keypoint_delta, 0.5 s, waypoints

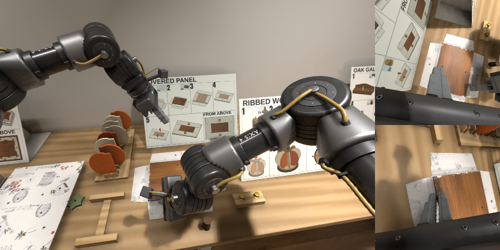R -82 530 293, -44 80 41, -12 -50 86, 6. L -78 355 482, 47 88 7, 15 0 -99, 0. Base. Camera 564, 0 62 79, 100 0 0

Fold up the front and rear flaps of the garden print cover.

R530485502502514433500527447 L529594544482510501483509501 B500500500
